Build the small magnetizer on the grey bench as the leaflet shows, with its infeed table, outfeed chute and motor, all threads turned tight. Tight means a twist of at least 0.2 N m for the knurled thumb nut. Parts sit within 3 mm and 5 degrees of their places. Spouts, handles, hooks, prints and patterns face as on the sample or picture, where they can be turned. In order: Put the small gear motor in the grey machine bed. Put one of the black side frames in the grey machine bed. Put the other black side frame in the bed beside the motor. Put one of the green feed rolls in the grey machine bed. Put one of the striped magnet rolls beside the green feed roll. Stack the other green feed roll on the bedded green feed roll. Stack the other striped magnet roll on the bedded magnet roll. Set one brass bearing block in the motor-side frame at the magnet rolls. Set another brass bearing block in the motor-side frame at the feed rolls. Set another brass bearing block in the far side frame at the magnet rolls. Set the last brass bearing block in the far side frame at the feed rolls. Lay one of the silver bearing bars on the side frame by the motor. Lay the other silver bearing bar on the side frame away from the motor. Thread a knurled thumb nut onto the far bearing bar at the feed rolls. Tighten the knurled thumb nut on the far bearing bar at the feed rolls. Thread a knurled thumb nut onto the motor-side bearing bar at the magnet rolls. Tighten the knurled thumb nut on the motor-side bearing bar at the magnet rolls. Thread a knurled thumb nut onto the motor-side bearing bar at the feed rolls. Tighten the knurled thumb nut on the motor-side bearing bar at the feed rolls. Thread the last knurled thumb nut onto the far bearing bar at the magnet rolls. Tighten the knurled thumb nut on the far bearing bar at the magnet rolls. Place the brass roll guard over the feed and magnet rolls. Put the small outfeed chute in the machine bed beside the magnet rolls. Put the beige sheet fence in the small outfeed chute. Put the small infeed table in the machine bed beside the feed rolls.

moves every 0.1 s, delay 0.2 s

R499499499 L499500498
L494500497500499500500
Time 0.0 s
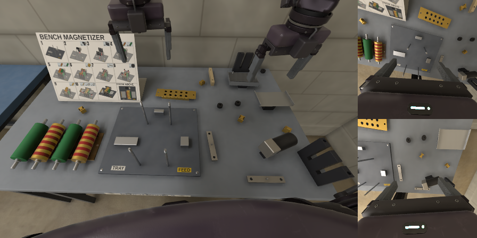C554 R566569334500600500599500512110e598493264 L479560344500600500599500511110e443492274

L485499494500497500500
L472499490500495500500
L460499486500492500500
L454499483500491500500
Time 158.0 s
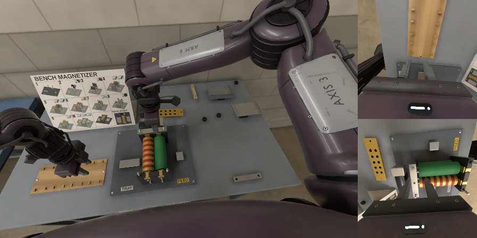C554 R481629332500600500513500401039e547528312 L412647296500600500487500599032e372549241

R548507480
R547509481
R547510481e539500492
R548511480e539501490
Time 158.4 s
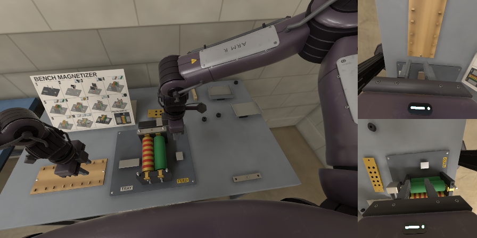C554 R498629324500600500513500401039e567526312 L412646296500600500487500599032e371549241

R548512480500499500500e539504488
R547513481
R547514481e543515483
R546514481e549528479
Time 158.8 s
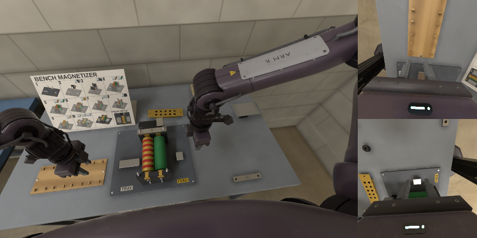C554 R522635315500600500513500401039e585527307 L412647296500600500487500599032e371549241

R546515481e552537472
R547516482e549535464
R547516481e546531456
R546516481e540526451
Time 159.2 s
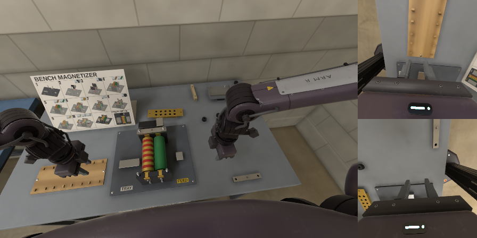C554 R541641307500600500514500401039e607538297 L412647296500600500487500599032e371549241

R545518482e534523447
R544520482e527521443
R541523483e520516447
R537526485
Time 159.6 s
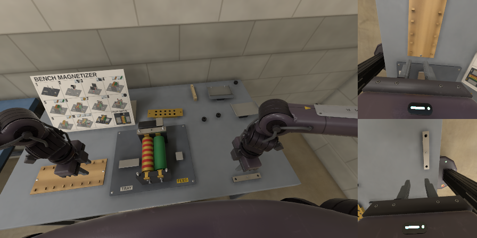C554 R561649299500600500514500401039e625550275 L412647296500600500487500599032e371549241

R526525490
R514520494
R505511498
hold
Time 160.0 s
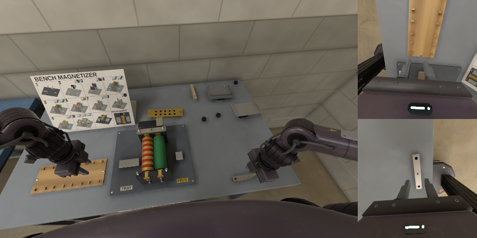C554 R577660293500600500514500401039e630555256 L411646296500600500487500599032e371549242

hold
hold
hold
hold
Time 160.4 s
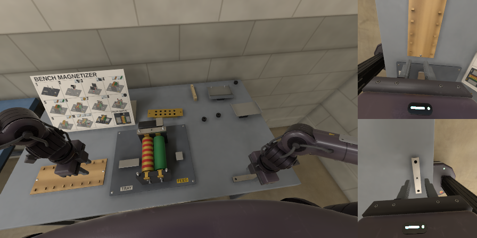C554 R578662293500600500514500401039e631555256 L412647296500600500487500599032e371549242

hold
R498500500
hold
hold
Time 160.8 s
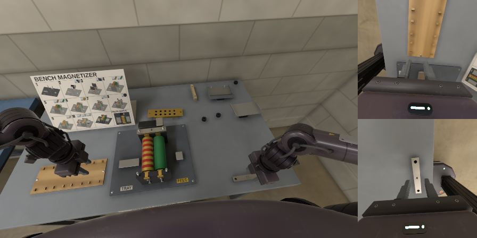C554 R578662293500600500514500401039e631555256 L412647296500600500487500599032e371549242

hold
R501506498
R500513499
R500519499
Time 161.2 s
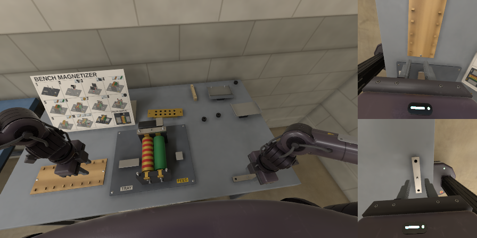C554 R578663293500600500514500401039e630555257 L412647296500600500487500599032e371549242

R500522499
R500519499e497506510
R500512499
R500506498
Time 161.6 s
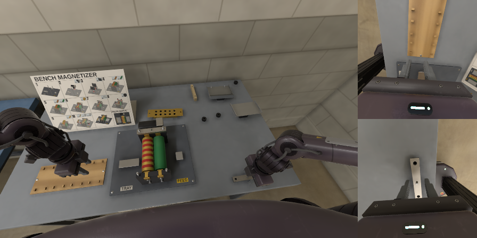C554 R578672293500600500514500401039e629556262 L412647296500600500487500599032e371549242

R500501500501500500500
hold
R500499499500500500495
hold
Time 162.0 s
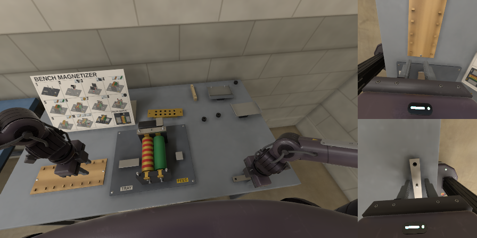C554 R578674293500600500514500401039e629558263 L412646296500600500487500599032e371549242

hold
R500500499500500500495
hold
R500499499500500500495
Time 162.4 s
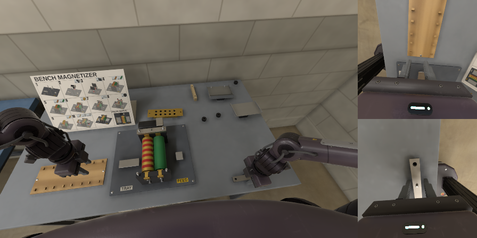C554 R578674293500600500514500401029e629558263 L412647296500600500487500599032e371549242

R500499499
R500499499501500500495
hold
R500500499500500500500
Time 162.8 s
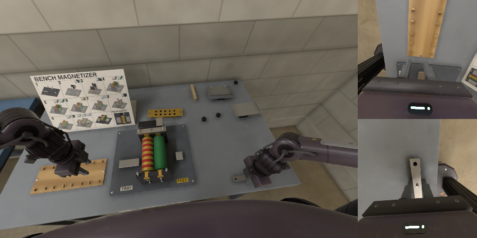C554 R578674293500600500514500401022e629558263 L412647296500600500487500599032e371549242

hold
R500500499500500500495
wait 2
R500489499
R498478499
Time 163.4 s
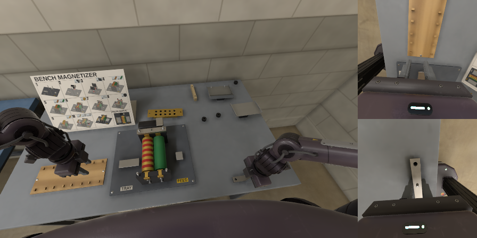C554 R578674293500600500514500401022e629558263 L412647296500600500487500599032e371549242

R488469500
R477464501
R466465502
R459469502
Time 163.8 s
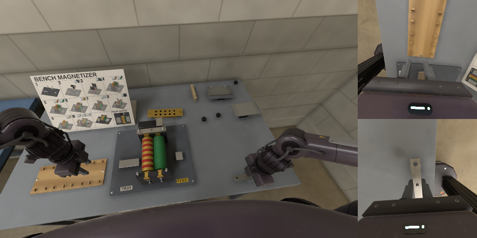C554 R575666293500600501514501401022e630556260 L412646296500600500487500599032e371549242

R455472501
R453473500e471494556
R452475499e465490558
R452476498e456483556 Le500501501
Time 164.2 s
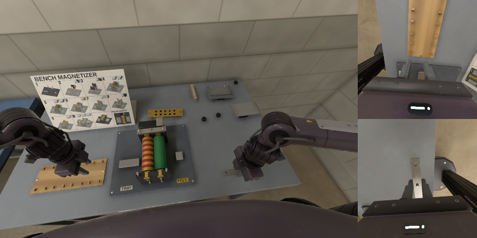C554 R558652294500600500514500401022e624556275 L412647296500600500487500599032e371549242

R451477497e449474552
R451478498e445468544
R452479497e444470534
R451478496e443470526
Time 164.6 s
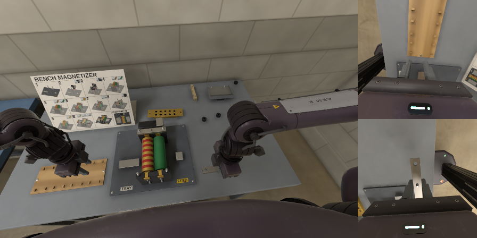C554 R537641294500600501514500401022e605548299 L412647296500600500487500599032e371549241

R451478495500501501500e444472518
R452480495e446477511
R451482495e447475505
R451486495e448482502
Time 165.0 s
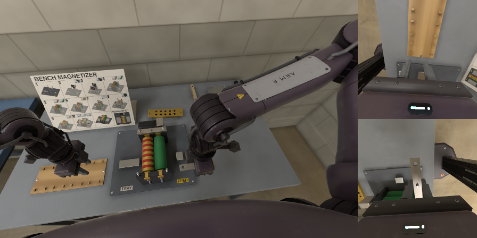C554 R518633293501600500514500401022e580535312 L412646296500600500487500599032e371549241

R451496495e449496502
R454506495
R468514496
R483516497
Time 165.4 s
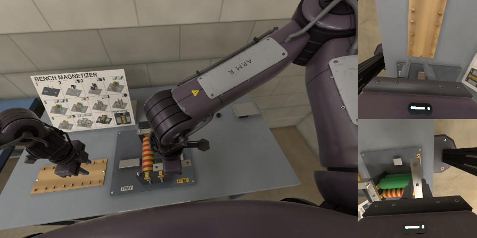C554 R493627291500600500513500401022e557528314 L412647296500600500487500599032e371549241

R495511498
R501503500500500500500
hold
hold
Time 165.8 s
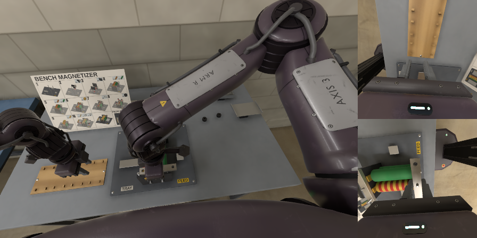C554 R484633290500600500513500401022e547532314 L412647296500600500487500599032e372549241

hold
hold
R502499499
hold
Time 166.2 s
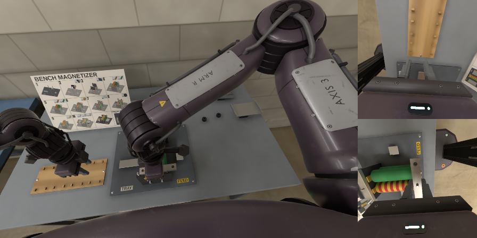C554 R484633290500600500513500401022e546532314 L412647296500600500487500599032e372549241

hold
hold
hold
R493500497
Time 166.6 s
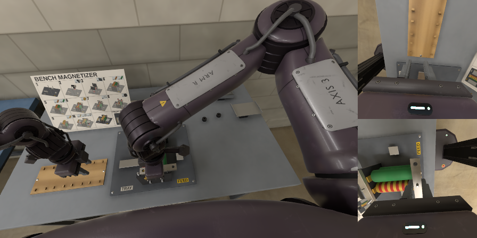C554 R484633290500600500513500401022e546532314 L412647296500600500487500599032e372549241

R485502496
R486505497
R493508498500500501500
R498511499
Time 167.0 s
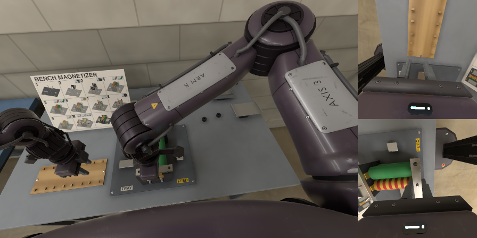C554 R480634289501600500513500401022e543533313 L412647296500600500487500599032e371549241

R502513499
R502509500
R502504500
R501501498
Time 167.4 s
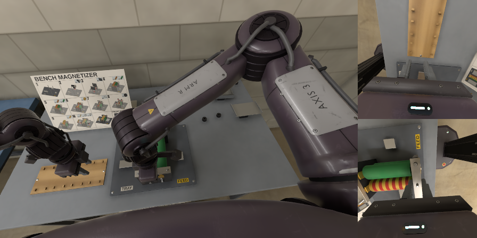C554 R478639289500600500513500401022e540536314 L412647296500600500487500599032e372549241

R500501497
R501501497
R503500498
R502500499
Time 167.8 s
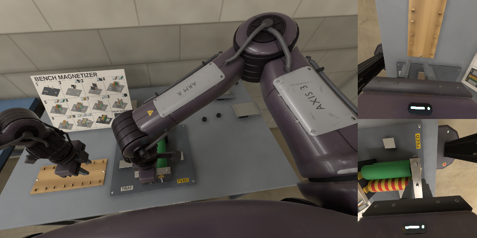C554 R478639289500600500513500401022e540537314 L412647296500600500487500599032e372549241

R500500500
hold
R501500499
hold
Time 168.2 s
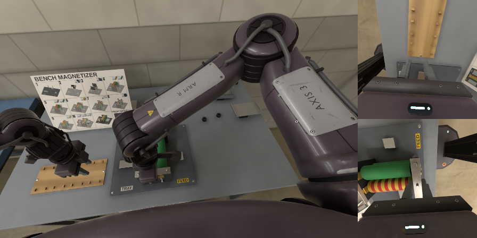C554 R478640289500600500513500401022e540537314 L412647296500600500487500599032e372549241

hold
R502499499
hold
hold
hold
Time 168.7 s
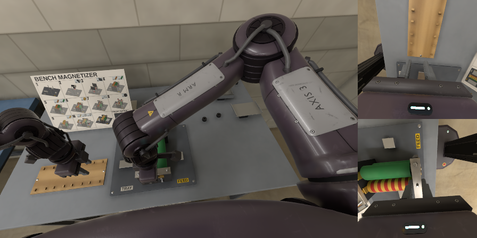C554 R478640289500600500513500401022e540537314 L412647296500600500487500599032e372549241

R501503499
R501506499
R501504499
hold
